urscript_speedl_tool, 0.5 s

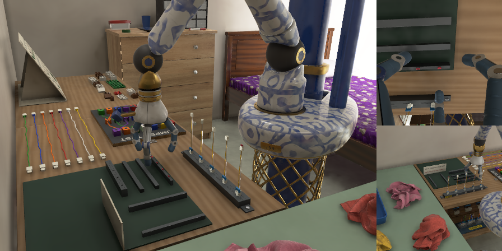R -95 396 842, 2 100 1, 11 -2 99, 92, tips 0 -59 147, 44 25 147, -45 26 147. Camera 430, 0 36 93, 100 -1 0

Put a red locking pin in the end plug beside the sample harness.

speedl(in_tool([0.004, -0.002, 0.017, 0.01, 0.01, 0.05]), a=5)
rq_move(162)
set_thumb([0.000, 0.028, -0.005])
set_index([-0.032, -0.018, -0.029])
set_middle([0.032, -0.018, -0.029])
